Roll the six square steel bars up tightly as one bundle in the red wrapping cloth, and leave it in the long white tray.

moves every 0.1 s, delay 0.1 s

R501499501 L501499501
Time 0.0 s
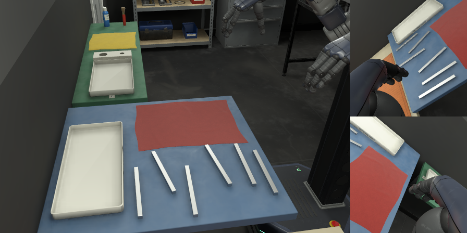C534 R554586495500600500401500488096t515488623i521606624m504606625r487607622l472604602e635588500 L590589414500600500599500512096t515512623i521394624m504394625r487393622l472396602e659599401

hold
R500498501499500501500
R498496500498500501500
R496493498497499502500e492501500
R495491497495499502500e489502500
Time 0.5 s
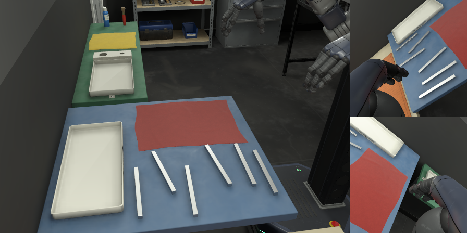C534 R553585494499600498401499488096t515488623i521606624m504606625r487607622l472604602e635587500 L590589414500600500599500512096t515512623i521394624m504394625r487393622l472396602e659599401

R493489497494499503500e486504501
R492485496493499504500e484503501
R491483495493498504500e482502501
R491481494492497505500e480502502
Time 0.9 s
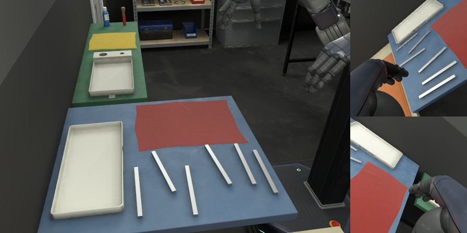C534 R549580491494599489401492486096t515488623i521606624m504606625r487607622l472604602e629589500 L590589414500600500599500512096t515512623i521394624m504394625r487393622l472396602e659599401

R490478493491497506500e477503503
R490477493491496506500e475503504
R491476493492495506500e473502505
R493475493492494507500e470504508
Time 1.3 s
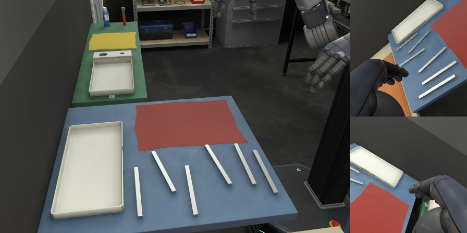C534 R544570487486596477403482482096t515488623i521606624m504606625r487607622l472604602e619590501 L590589414500600500599500512096t515512623i521394624m504394625r487393622l472396602e659599401

R494475493492493507500e468505510
R495477494494492507500e467504512
R496479495496491507500e466504515
R498481496497490508500e465504518
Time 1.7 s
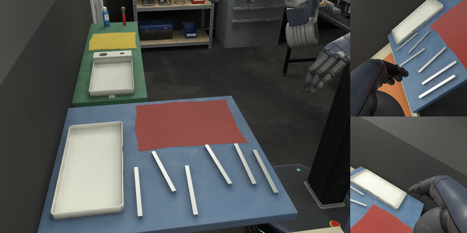C534 R541559484479592467408469474096t515488623i521606624m504606625r487607622l472604602e605591506 L590589414500600500599500512096t515512623i521394624m504394625r487393622l472396602e659599401

R498485498499489508500e463505522
R496489501502489508500e460503527
R493493506505489508500e460502531
R490497512507490509500e462503535
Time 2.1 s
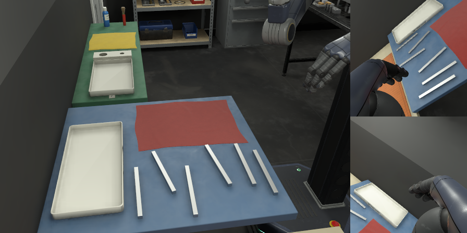C534 R539553482473590465418459459096t515488623i521606624m504606625r487607622l472604602e589593516 L590589414500600500599500512096t515512623i521394624m504394625r487393622l472396602e659599401

R486500518508492510500e465503538
R482502523510493510500e467502542
R479504527512493510500e470501545
R478507531513494510500e474501548
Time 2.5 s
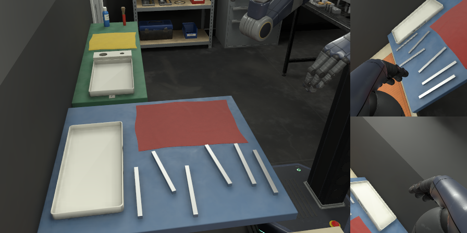C534 R532554491464590475430456443096t515488623i521606624m504606625r487607622l472604602e574594533 L590589414500600501599500512096t515512623i521394624m504394625r487393622l472396602e659599401

R478510534513494509500e478502550
R479512536514494508500e482502552
R481515538514495507500e486500555
R484519540515495504500e491500557
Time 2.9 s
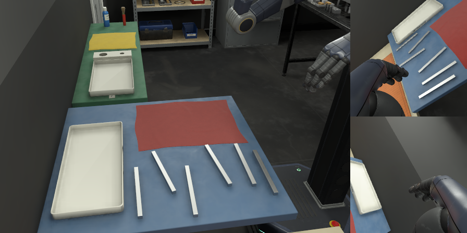C534 R523558504455588489440461430096t515488623i521606624m504606625r487607622l472604602e564594555 L590589414500600500599500512096t515512623i521394624m504394625r487393622l472396602e659599402

R486523541515494502500e496500556
R488525543514494500500e501500556
R491527544513495498500e506500555
R494529545512495497500e511499554
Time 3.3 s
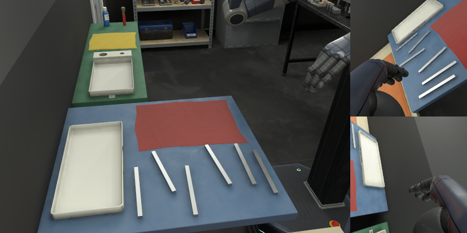C534 R516570525452588507449478417096t515488623i521606624m504606625r487607622l472604602e563594580 L590589414500600501599500512096t515512623i521394624m504394625r487393622l472396602e659599402

R497531546511495495500e515500552
R501531547509495493500e519499550
R505531546507496492500e523499547
R508531545506496492500e526499543
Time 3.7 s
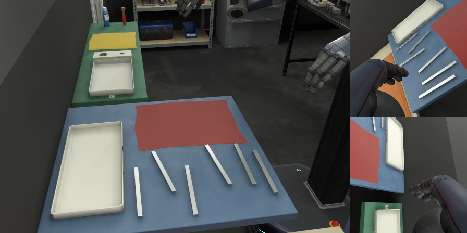C534 R515584545459589517454496411096t515488623i521606624m504606625r487607622l472604602e570594603 L590589414500600501599500512096t515512623i521394624m504394625r487393622l472396602e659599402

R511530543505496491500e528499540
R514529541503497490500e529498536
R517527539501498491500e531500532
R519525537500498491500e532499529
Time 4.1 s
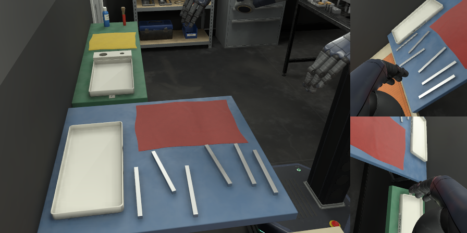C534 R521598564470593521459507409096t515488623i521606624m504606625r487607622l472604602e583594621 L590589415500600500599500512096t515512623i521394624m504394625r487393622l472396602e659599402

R520524534499498491500e532498526
R521522531497499491500e532497523
R522519527496500491500e531498519
R521517524496500492500e530498516
